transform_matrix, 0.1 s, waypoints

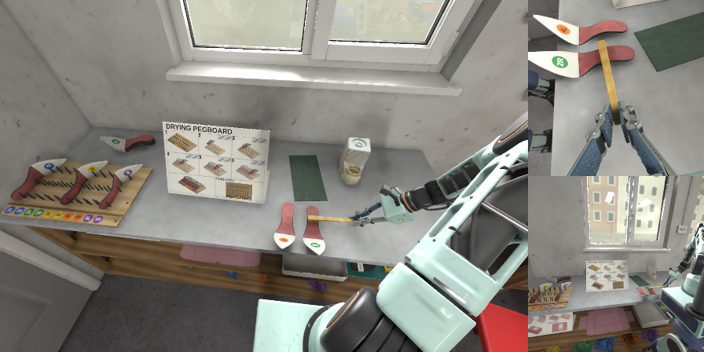R 433 -153 48, 7 59 -80, 100 0 9, 13. Base. Head 6 49. Camera -2 143 756, 66 7 -75, 10 -99 0
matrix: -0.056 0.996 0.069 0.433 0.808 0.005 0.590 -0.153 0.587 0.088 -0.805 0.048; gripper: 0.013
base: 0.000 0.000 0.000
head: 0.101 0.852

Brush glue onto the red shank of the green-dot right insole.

matrix: -0.055 0.996 0.068 0.432 0.794 0.003 0.607 -0.182 0.605 0.087 -0.791 0.048; gripper: 0.010
head: 0.098 0.850
